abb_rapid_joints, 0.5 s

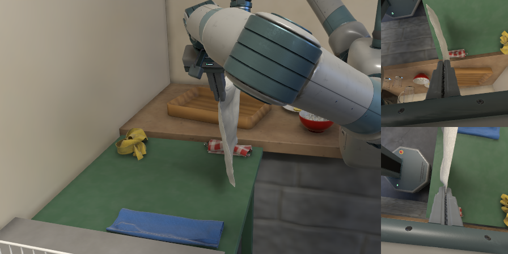R joints 146 44 -122 120 -43 67 -31, 452 -156 372, 0 31 -95, 100 0 0, 2. L joints 135 53 -112 124 -43 57 150, 450 118 367, 0 -58 -82, 100 0 0, 2. Torso joints 746. Base. Camera 241 1066 694, 27 -88 -39, -96 -28 -4
T_ROB_R: MoveAbsJ [146.0,44.5,-121.9,119.9,-42.8,67.2,-30.5], vmax, fine, tool0;
T_ROB_R: g_MoveTo 1.8;
T_ROB_L: MoveAbsJ [135.1,52.7,-112.4,123.8,-43.4,56.6,150.0], vmax, fine, tool0;
T_ROB_L: g_MoveTo 2.2;
Set_torso [746.0];
Set_base [0.0,0.0,0.0];

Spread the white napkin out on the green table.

T_ROB_R: MoveAbsJ [146.0,44.5,-121.9,120.0,-42.8,67.1,-30.5], vmax, fine, tool0;
T_ROB_R: g_MoveTo 0.2;
T_ROB_L: g_MoveTo 0.0;
Set_base [0.1,-0.2,0.0];
